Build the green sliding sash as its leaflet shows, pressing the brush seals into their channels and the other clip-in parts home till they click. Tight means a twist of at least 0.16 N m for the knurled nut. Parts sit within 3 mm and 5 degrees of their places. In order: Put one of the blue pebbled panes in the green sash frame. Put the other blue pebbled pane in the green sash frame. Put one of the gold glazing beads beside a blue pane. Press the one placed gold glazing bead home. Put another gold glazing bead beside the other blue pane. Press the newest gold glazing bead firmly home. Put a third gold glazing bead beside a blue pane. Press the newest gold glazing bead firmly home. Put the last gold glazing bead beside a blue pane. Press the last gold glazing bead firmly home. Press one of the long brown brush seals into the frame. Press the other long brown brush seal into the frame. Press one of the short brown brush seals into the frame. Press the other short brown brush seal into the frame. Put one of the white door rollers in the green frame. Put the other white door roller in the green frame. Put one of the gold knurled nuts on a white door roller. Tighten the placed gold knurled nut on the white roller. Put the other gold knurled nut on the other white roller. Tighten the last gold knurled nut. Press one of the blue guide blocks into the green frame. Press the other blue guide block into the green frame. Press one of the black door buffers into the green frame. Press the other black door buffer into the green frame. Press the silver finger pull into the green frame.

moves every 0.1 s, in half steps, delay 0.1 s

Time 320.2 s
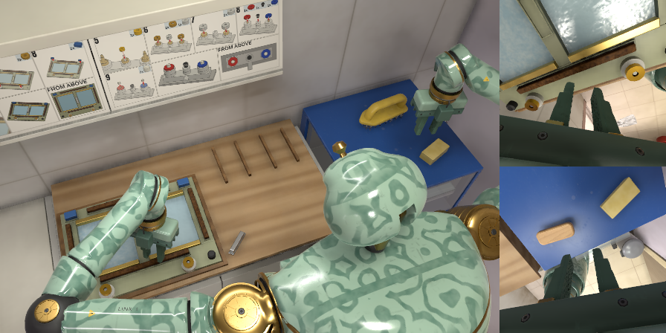C554 R609722438500600500599500510028e669686401 L448751370492598484595502468025e415696317

L624500543514510491500
L625500542514512491500
L625502542514512491500
L624504543514510491500
L605516536513508492500
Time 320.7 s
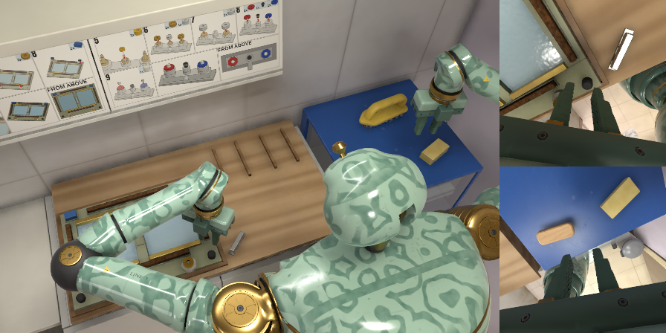C554 R609722438500600500599500510028e669686401 L480751382497600497591501458025e421699344

L574532524509506494500
L542538513505504496500
L516532505
L504520501
hold
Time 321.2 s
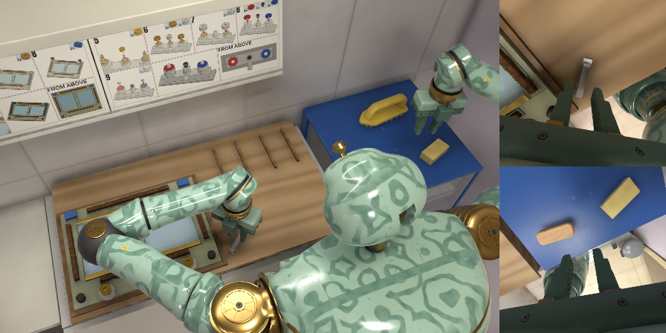C554 R609722438500600500599500510028e669686401 L490759385499600501590501456025e426704353

hold
L501500498500500500496
hold
hold
L498502499
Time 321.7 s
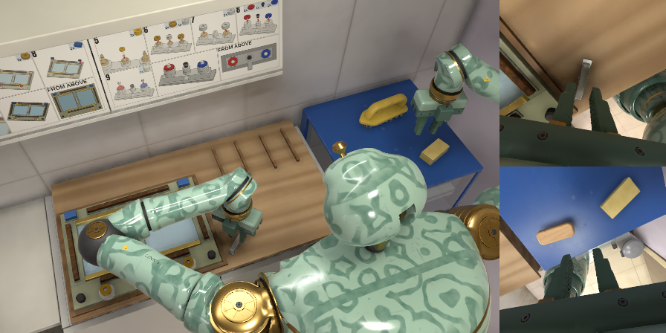C554 R609722438500600500599500510028e669686401 L490759385499600501590501456021e426704353

L498508499
L498518499
L500528500501500498500
L501528498
L501522498
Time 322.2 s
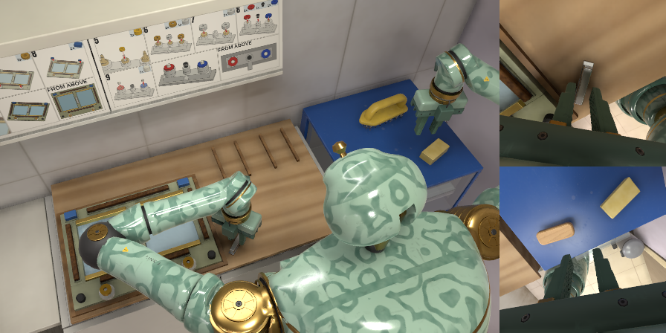C554 R609722438500600500599500510028e669687401 L490764385500600501590501456021e426707352

L500512500
hold
hold
L500498497500500500479
hold
